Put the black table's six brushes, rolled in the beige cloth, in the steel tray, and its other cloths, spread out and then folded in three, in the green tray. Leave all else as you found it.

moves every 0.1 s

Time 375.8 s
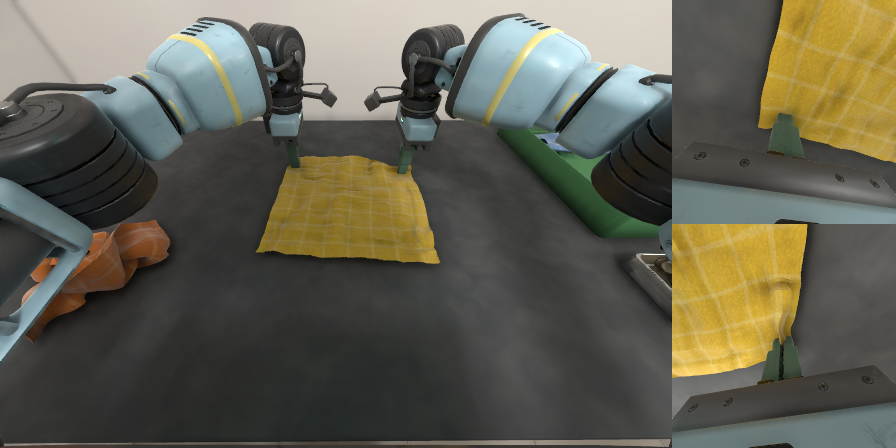C549 R538579358500600500501500600002e579528292 L476578363500600501500501400000e439531296 E500549

L500493499498500500527
L501492500
L501495501500500500531
L500498501
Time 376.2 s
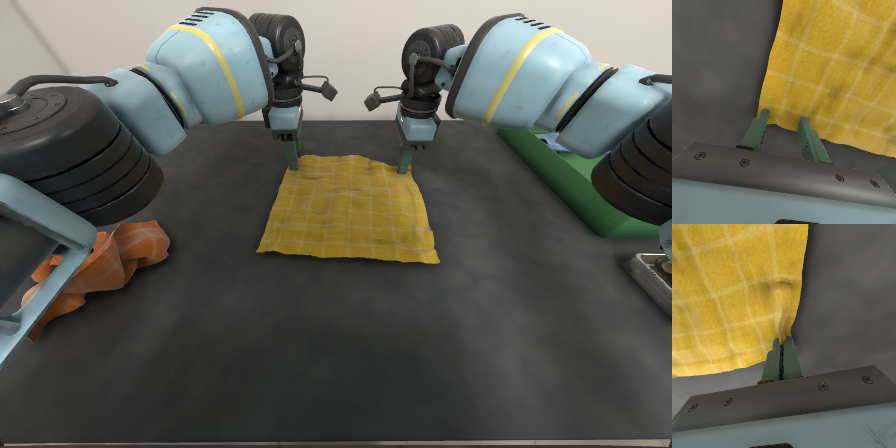C549 R538579358500600500501500600002e579528292 L477575363500600499500499400047e441529295 E500549

hold
L500503500
L501506500
L500508501
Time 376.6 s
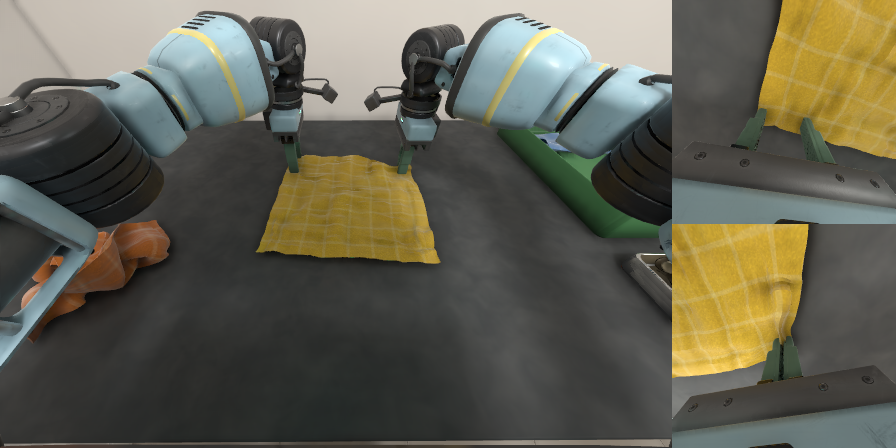C549 R538579358500600500501500600002e579528292 L477576363500600499499499400048e441530296 E500549

L500507501
L500505500
L500504500
hold
hold
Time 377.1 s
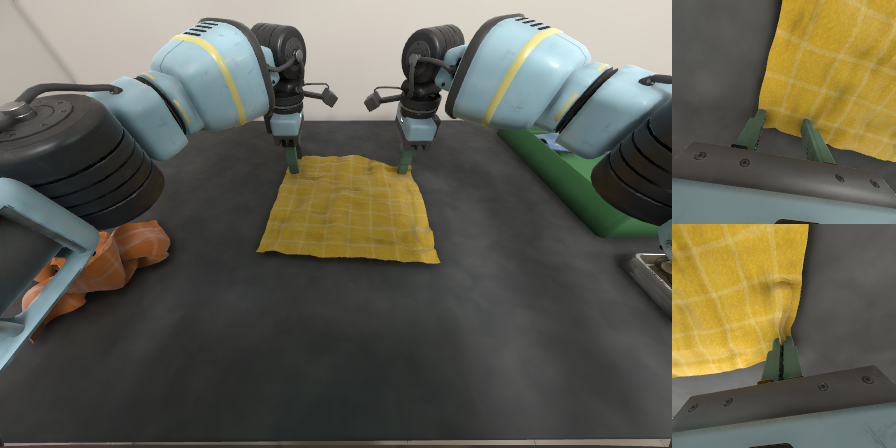C549 R538579358500600500501500600002e579528293 L477578363500600500499500400048e440531296 E500549

L500503500500500500493
hold
hold
hold
